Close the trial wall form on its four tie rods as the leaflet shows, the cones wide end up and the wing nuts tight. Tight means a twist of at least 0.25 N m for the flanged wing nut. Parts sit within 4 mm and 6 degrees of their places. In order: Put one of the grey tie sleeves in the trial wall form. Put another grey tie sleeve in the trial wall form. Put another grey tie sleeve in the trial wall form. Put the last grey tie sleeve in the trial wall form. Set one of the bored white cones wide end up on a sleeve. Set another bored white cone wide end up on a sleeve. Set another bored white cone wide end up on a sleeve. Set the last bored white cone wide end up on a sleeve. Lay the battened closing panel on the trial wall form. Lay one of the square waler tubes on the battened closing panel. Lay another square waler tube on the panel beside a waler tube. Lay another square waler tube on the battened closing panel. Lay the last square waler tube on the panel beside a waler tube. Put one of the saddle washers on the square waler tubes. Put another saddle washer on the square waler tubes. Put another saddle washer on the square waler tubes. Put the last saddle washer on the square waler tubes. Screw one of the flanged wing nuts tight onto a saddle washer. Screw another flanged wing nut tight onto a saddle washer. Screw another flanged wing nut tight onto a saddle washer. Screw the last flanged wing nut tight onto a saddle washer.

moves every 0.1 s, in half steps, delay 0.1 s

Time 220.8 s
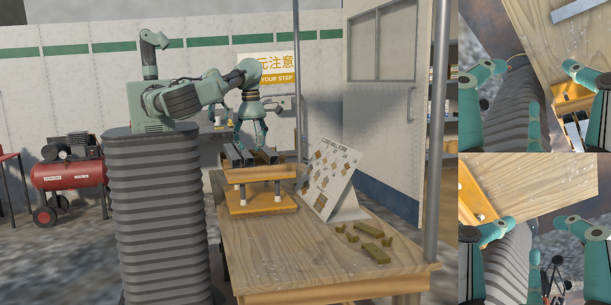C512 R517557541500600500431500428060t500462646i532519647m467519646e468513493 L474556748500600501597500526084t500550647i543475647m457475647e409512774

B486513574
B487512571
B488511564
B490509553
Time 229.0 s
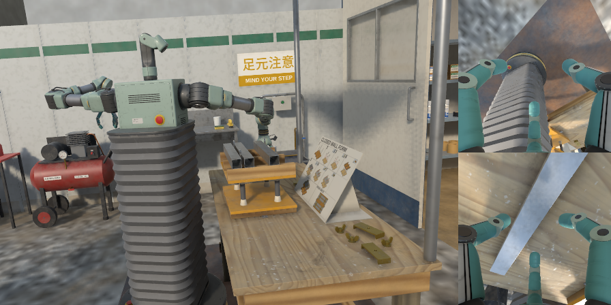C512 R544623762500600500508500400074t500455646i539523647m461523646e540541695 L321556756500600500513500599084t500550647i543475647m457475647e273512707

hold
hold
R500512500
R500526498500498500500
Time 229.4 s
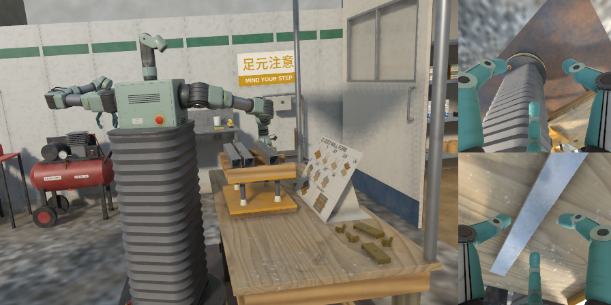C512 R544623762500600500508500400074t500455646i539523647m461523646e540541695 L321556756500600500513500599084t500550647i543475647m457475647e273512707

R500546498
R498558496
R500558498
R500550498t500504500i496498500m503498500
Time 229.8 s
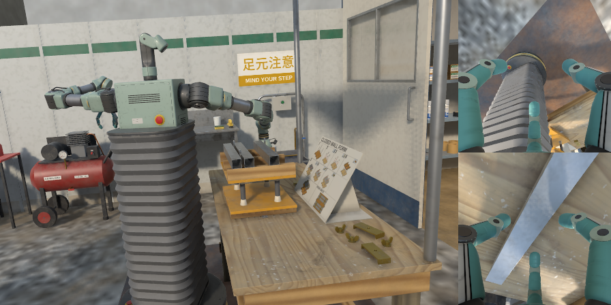C512 R544630762500600500509500400074t500455646i539523647m461523646e538544696 L321556756500600500513500599084t500550647i543475647m457475647e273512707

R500532498t500505500m504497500
Rt500505500i496498500
Rt500505500i496497500m504498500
Rt500505500i496497500m504498500
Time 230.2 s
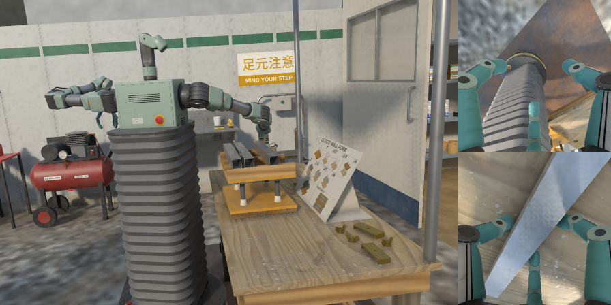C512 R544636762500600500509500400065t500460646i535521647m465520646e535548698 L321556756500600500513500599084t500550647i543475647m457475647e273512707

Rt500505500i496497500m504498500
Rt500502500i495498500m504498500
Rt500499500i495498500m504498500
Ri495497500m504498500
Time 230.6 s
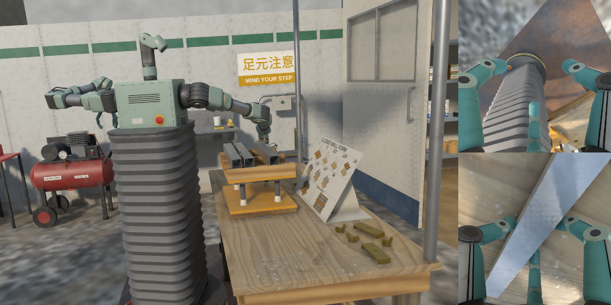C512 R544636762500600500509500400056t500463647i530518647m469518646e535548698 L321556756500600500513500599084t500550647i543475647m457475647e273512707

Ri496497500m504497500
Ri495497500m504497500
Ri495497500m499500500
Ri495496500m499500500
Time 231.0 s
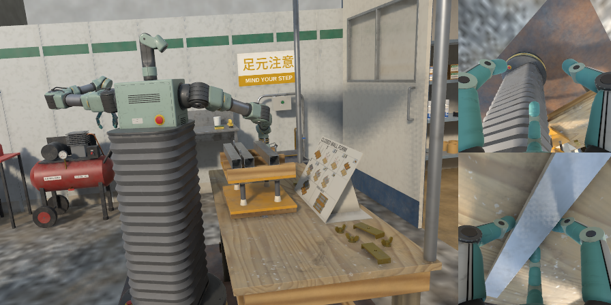C512 R544636762500600500509500400051t500462647i526516647m473516647e535548698 L321556756500600500513500599084t500550647i543475647m457475647e273512707

Ri495496499
Ri494495499
Ri494495499
hold
Rt500506499i493494497m506496498
Rt500515496i483487491m517490493
Rt500524492i474482483m526484487
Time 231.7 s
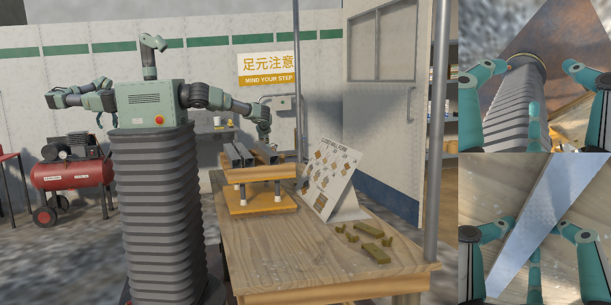C512 R544636762500600500509500400048t500462647i521515648m473516646e535548698 L321556756500600500513500599084t500550647i543475647m457475647e273512707

Rt500525490i475480482m523484487
Rt500528489i482480486m516484491
Rt500528490i490480491m508484494
Rt500527490i492478491m505483495
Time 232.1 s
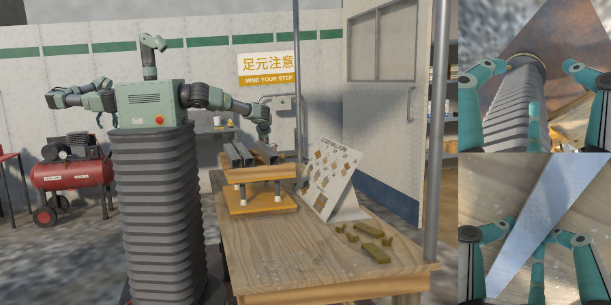C512 R544636762500600500509500400030t500464646i507513642m489513641e535548698 L321556756500600500513500599084t500550647i543475647m457475647e273512707

Rm505482494
Ri493477490
Rm504482494
R498494498i495476491
R500482490m503482494
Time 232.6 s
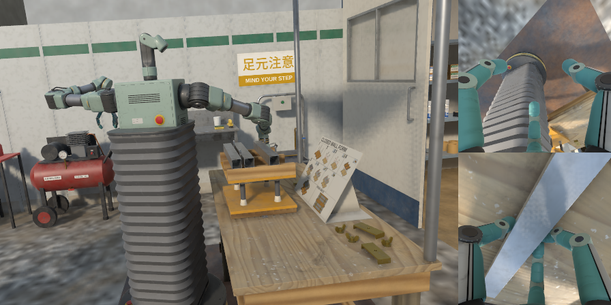C512 R544636762500600500509500400030t500463646i507513643m489513642e535548698 L321556756500600500513500599084t500550647i543475647m457475647e273512707

R500462480500504500500t500528489i496476491m502482494
R501426462500512500500i497476491m501482495
R503388442500520500500i498476492
R503360424500530500500i499476492m500483495
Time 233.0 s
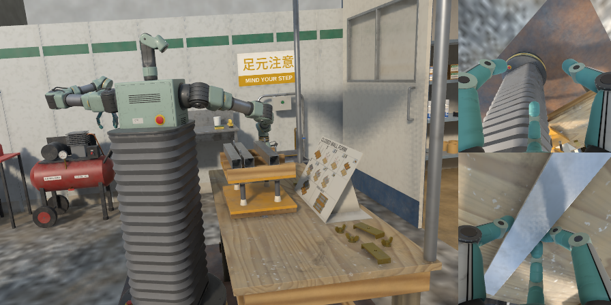C512 R544631759500600500507500400029t500461647i507511643m488511642e538546695 L322556757500600500513500599084t500550647i543475647m457475647e273512707

R504350410500538500500
R504352400502544500500i500477492m499482495
R504358394502548502500
R504366388502552502500
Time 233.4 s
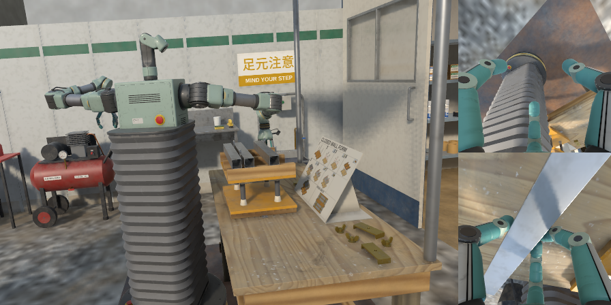C512 R545610746501600500487500401029t500460647i507510643m488510642e549534680 L322556756500600500513500599084t500550647i543475647m457475647e273512706

R504372382500556502500t500531488i500478493
R504378374500558500500
R503384368500560500500
R503390362500560500500
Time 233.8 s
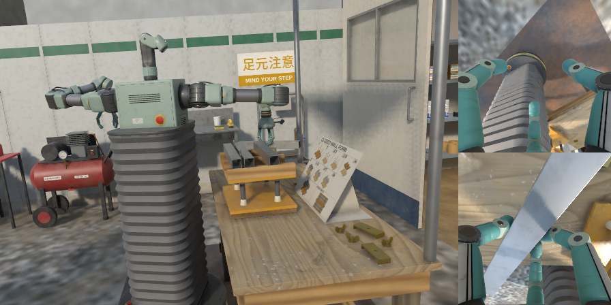C512 R546591728500600500459500409029t500460647i507510643m487510642e554524660 L322556756500600500513500599084t500550647i543475647m457475647e273512707

R505400360500560500500
R505410362500558500500
R505422366500556500500
R504432372500552500500e476478376
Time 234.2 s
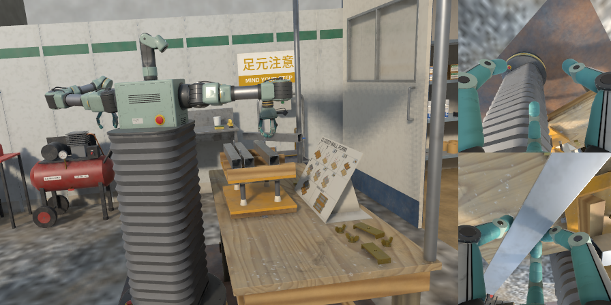C512 R547577707501600500432501426029t500460647i507510643m487510642e555517639 L322556756500600500513500599084t500550647i543475647m457475647e273512707

R504440376500548500500
R503446368500548500500t500532488i501478494m498483496
R503450356500550500500
R505452344500550500500
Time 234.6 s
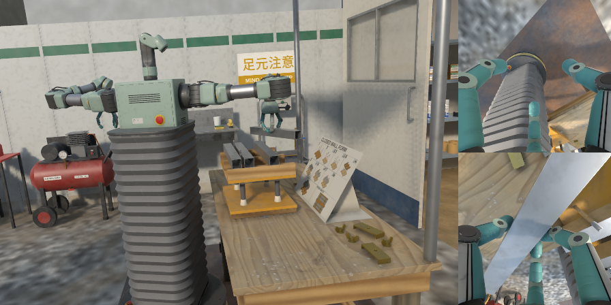C512 R548568687501600500415501447030t500460647i507510643m487510643e550513619 L322556756500600500513500599084t500550647i543475647m457475647e273512707

R505458338500550500500e415488354
R505464338500546500500
R503474346500542498500
R503482366500534498500
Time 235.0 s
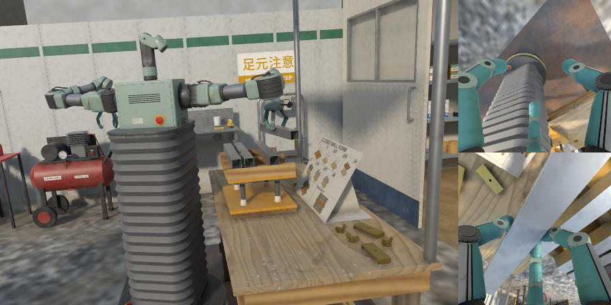C512 R549563662500600500404500471030t500460647i507510643m487510643e538511596 L322556756500600500513500599084t500550647i543475647m457475647e273512707

R502488386500526498500
R502492410498518500500
R501494428498512500500
R501494454e467500473
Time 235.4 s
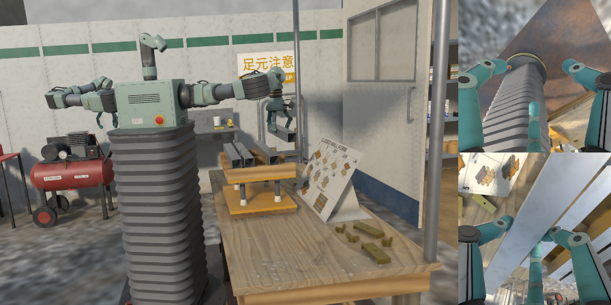C512 R550562645500600500401500485030t500460647i507510643m487510643e524509581 L322556756500600500513500599084t500550647i543475647m457475647e274512707

R499492474e482504484
Re492506492
hold
hold
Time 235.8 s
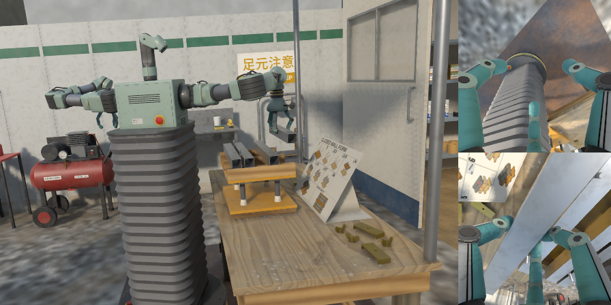C512 R550562640500600499401500487030t500460647i507510643m487510643e520510578 L322556756500600500513500599084t500550647i543475647m457475647e274512707

R496504492504498498500
R494516488
R492542488506498498500
R494560492
R496572496
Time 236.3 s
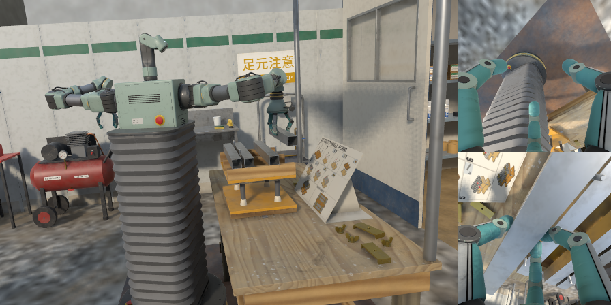C512 R550565639501600501401501486030t500460647i507510643m487510643e518512576 L322556756500600500513500599084t500550647i543475647m457475647e274512707

R498570498
R498556498
R498540498
R496526498
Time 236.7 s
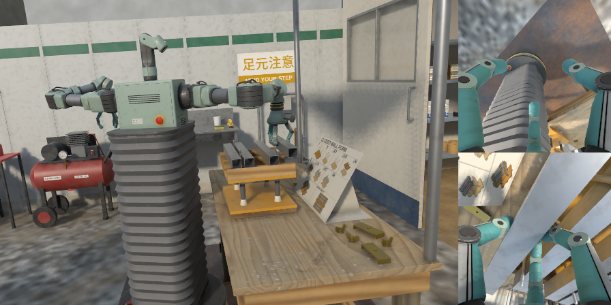C512 R550577639501600502401501486030t500460647i507510643m487510643e517518575 L322556756500600500513500599084t500550647i543475647m457475647e274512707

R496520498500498500500t500525492i499485496m501490497
R496512498t500509498i499496499m500496499
Rt500499500i501500500m499500500e500508500
Rt500498500i502500500m498500500
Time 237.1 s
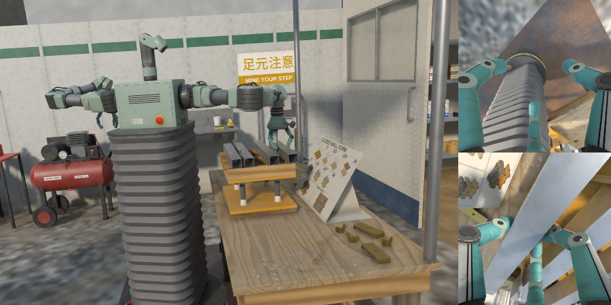C512 R549582639500600502401501485030t500460647i507511643m487511643e517520576 L322556756500600500513500599084t500550647i543475647m457475647e274512707

Rt500497500i504500500m496501500
Rt500496500i505501500m496501500
Rt500490500i522509502m480509503
Rt500493500i530513502
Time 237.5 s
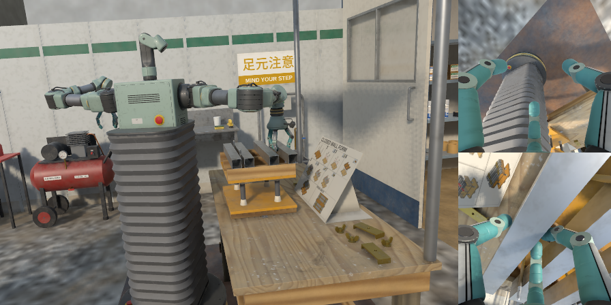C512 R549582639501600502401501485037t500456647i510512643m484512643e517520576 L321556756500600500513500599084t500550647i543475647m457475647e274512707

Rt500499500i522508502m485507503
Rt500504500i510502501m493503501
Rt500506500
Rt500506499m498501500
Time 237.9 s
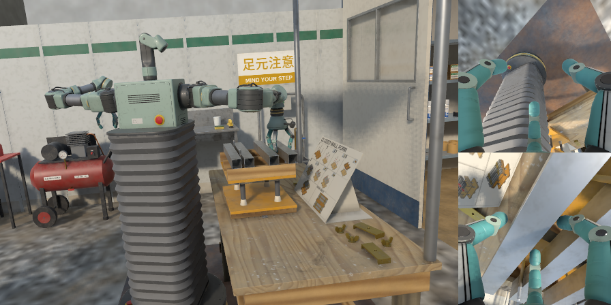C512 R549582639501600502401501485071t500452647i536522646m466520647e517521576 L321556756500600500513500599084t500550647i543475647m457475647e274512707

hold
hold
R500498498500502502500t500501500
R502492498498502512500
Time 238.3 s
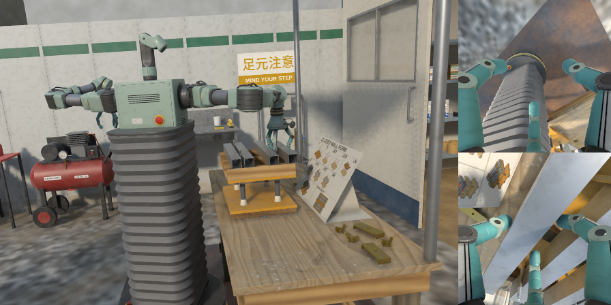C512 R549582639501600502401501485068t500457646i536521646m464521646e517521575 L321556756500600500513500599084t500550647i543475647m457475647e274512707

R506486500496502524500
R510478500493504540500
R512474502491504552500
R506474502491504548500
